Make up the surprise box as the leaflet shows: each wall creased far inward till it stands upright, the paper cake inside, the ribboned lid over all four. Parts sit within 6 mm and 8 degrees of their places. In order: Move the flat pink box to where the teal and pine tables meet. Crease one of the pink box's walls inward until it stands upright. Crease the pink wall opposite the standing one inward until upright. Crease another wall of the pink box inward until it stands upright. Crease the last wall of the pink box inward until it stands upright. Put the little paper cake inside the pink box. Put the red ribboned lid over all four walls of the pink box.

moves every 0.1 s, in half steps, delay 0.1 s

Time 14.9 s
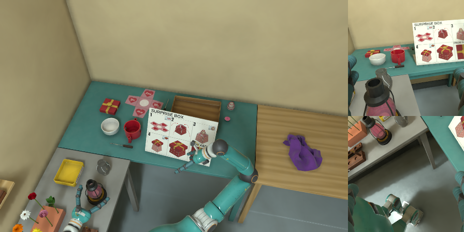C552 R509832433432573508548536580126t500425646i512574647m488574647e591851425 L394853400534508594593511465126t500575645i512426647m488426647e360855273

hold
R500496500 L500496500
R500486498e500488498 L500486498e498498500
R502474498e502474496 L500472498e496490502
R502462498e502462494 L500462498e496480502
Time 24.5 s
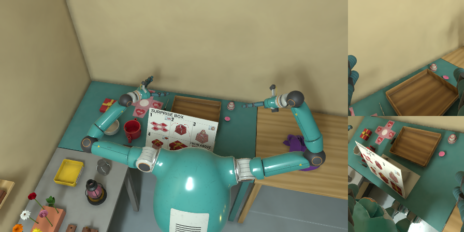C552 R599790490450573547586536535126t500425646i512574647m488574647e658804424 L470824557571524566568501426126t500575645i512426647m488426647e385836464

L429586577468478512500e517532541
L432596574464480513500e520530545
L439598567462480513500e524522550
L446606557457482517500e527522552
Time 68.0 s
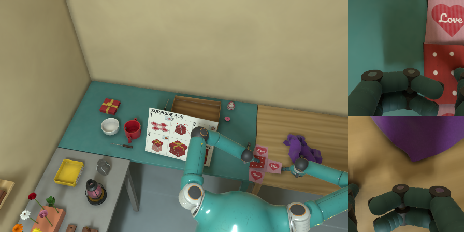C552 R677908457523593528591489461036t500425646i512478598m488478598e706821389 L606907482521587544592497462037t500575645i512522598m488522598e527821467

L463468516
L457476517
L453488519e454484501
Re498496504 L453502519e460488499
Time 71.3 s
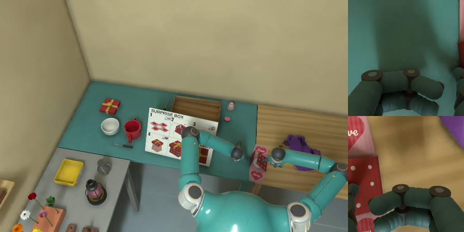C552 R647901468522594528592490461036t500425646i512478598m488478598e694824412 L595912486522588543592496461035t500574646i512522598m488522598e517823468

R498534504507494516500
R498526504503496510500
R496514502502498504500
hold
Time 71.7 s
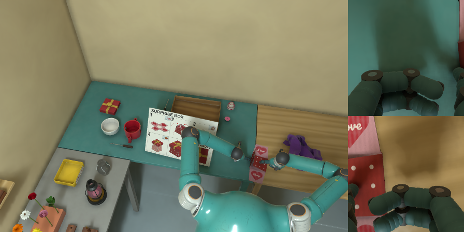C552 R646909469509594533594503466037t500425645i512478598m488478598e697829408 L595912486522588543592496461036t500574646i512522598m488522598e517823468

R500502500
R502502500500500500500
hold
hold
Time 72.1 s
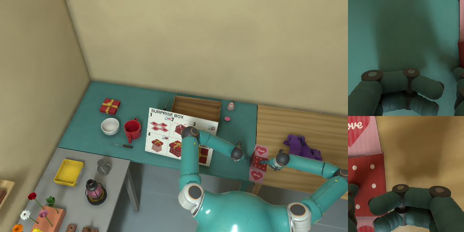C552 R646909469509594533594504466037t500425645i512478598m488478598e697829407 L595912486522587543592496461036t500575646i512522598m488522598e517823468

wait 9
R500498500
R502490500
R508480499e504480494
R518470493
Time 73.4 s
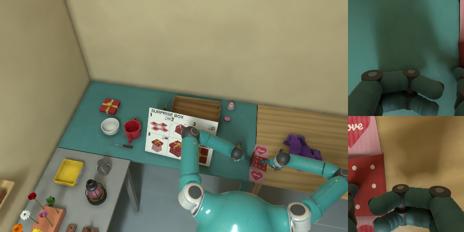C552 R647907469509594533594504466037t500424645i512478598m488478598e698827407 L595912486522588543592496461036t500575646i512522598m488522598e517823468

R527464490
R537466486
R543476483
R545490483
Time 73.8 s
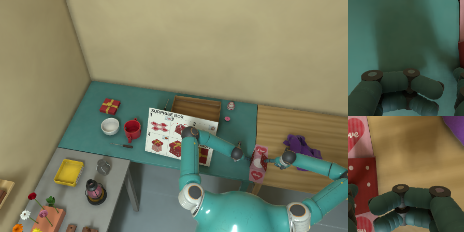C552 R654900466509594533594503466037t500425645i512478598m488478598e702822399 L595912486522587543592496461036t500575646i512522598m488522598e517823468

R547502485 L498500498
R542522497500500502500 L493500491
R531540512502498504500 L487498485
R514548525 L485500477
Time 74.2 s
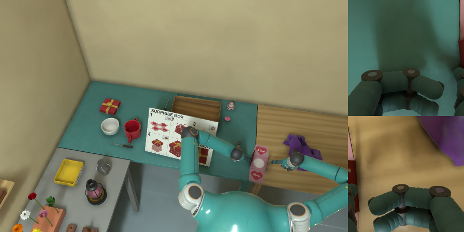C552 R663905466507594534594505466037t500425645i512478598m488478598e705822393 L593912484522587543592495461036t500575646i512522598m488522598e515823468

R500542528 L488500475
R497526520 L493500484
L498500494
hold
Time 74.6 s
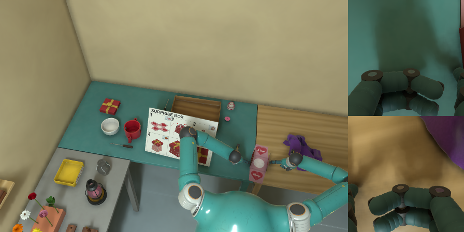C552 R663910470507594534594505467037t500425645i512478598m488478598e703826397 L592912481522587543592495461036t500575646i512522598m488522598e514823468

hold
R494502502 L502502498
R489504507e493498514 L504502496
R493502518496492502500 L503502488498492500500
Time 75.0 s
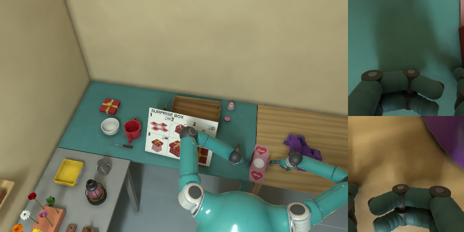C552 R662911470507594534594505467037t500425645i512478598m488478598e703826398 L592912480522588543592496461036t500575646i512522598m488522598e515823468

R500500528492484503500 L500502476496484500500
R502502536490476505500 L501502462494478500500
R499500546488472505500 L505502456492474499500e530504500
R497500550486470505500 L507502454490470499500
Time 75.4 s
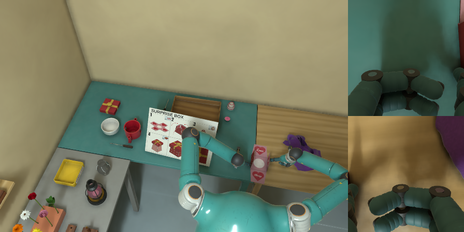C552 R661911477499596527598506481037t500425645i512478598m488478598e700826403 L592913474516589542597494476036t500575646i512522598m488522598e519825468

R493500550486468503500 L509502454490470499500
R491500549488468503500 L513500455492470499500
R487502547490468503500 L517502457492470499500
R483502543490468501500 L521502459490470497500
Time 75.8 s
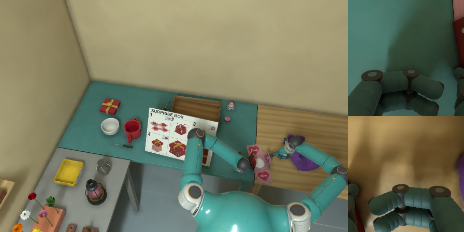C552 R659911486492598517600508501037t500425645i512478598m488478598e695829411 L594913465508591540600493496036t500575646i512522598m488522598e525827467

R479502541490468499500 L523502461490470495500
R475502540490468499500 L524502464492470495500
R471502538490470499500 L526502464492470497500
R470500536490470499500 L530502468492470495500
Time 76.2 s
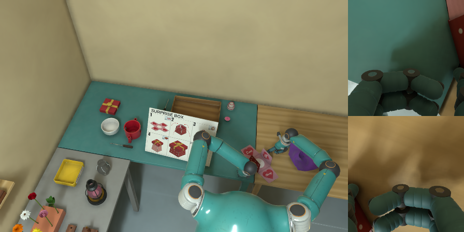C552 R654912496488599505596510526037t500425645i512478598m488478598e682834424 L600913456501594535597491521036t500575646i512522598m488522598e535832465

R468500532492468499500 L532502470492472495500
R466502530494468500500 L536500474492470495500
R464502526494470498500 L536500476492470495500
R467502520494474498500 L531502482494476494500
